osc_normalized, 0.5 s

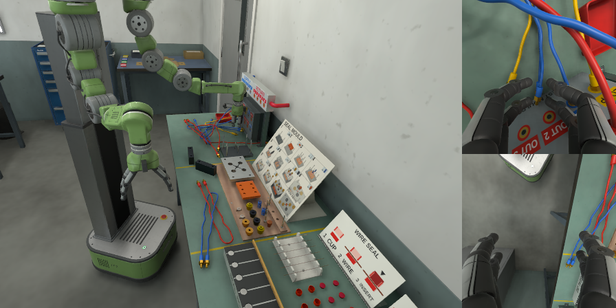R 406 -420 187, 0 0 -100, 82 57 0, 126, tips 18 -74 147, 18 74 147, -18 74 147, -18 -74 147. L 527 453 59, -1 27 -96, -4 96 27, 21, tips 19 19 146, 18 -19 147, -18 -19 147, -18 19 147. Base. Camera 801 -1021 756, -17 83 -52, 97 24 6

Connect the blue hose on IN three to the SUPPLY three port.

[0.000, 0.000, 0.000, 0.000, 0.000, 0.000, -1.00, 0.000, 0.000, 0.000, 0.000, 0.000, 0.000, 0.000, 0.000, 0.000, 0.000, 0.000, 0.000, 0.007, 0.029, -0.121, 0.001, -0.005, 0.062, 0.66, 0.000, 0.000, 0.000, 0.000, 0.000, 0.000, 0.000, 0.000, 0.000, 0.000, 0.000, 0.000, 0.000, 0.000, 0.000]
